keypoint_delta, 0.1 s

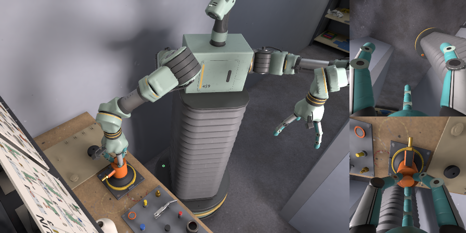R -180 803 580, 0 100 0, -46 0 89, 28, tips 0 -21 148, 18 11 148, -20 12 148. L 494 668 637, 0 100 0, -99 0 -13, 142, tips 0 82 147, 71 -41 147, -71 -41 147. Base. Camera 929, 4 69 72, 100 -5 0

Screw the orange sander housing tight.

R500502500493500515508500488t500508494i491493492m511492492 L500500500500500500500500500 B500500500
